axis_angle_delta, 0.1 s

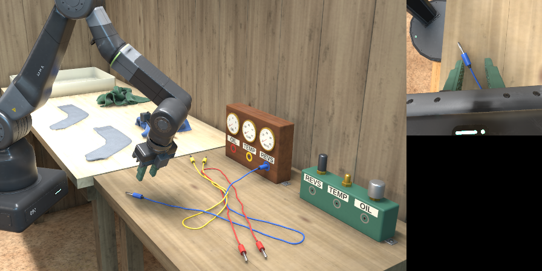R 465 58 938, -41 28 -87, 56 83 0, 34. Base. Camera 923 -1043 1474, -24 91 -34, 97 26 0

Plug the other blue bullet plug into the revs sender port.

position: -1.4 -0.8 -0.8; rotation: -0.03 0.05 1.00 9.2
base: 0.0 0.0 0.0
